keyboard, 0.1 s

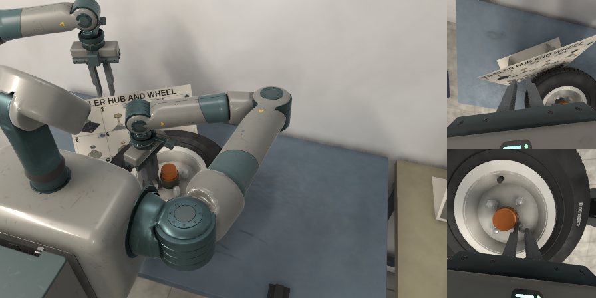R -211 927 757, 0 100 0, -50 0 -86, 18. L -364 763 986, 0 100 0, 100 0 6, 27. Base. Camera 1086, 0 72 69, 100 -1 0

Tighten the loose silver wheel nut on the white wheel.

R> x18
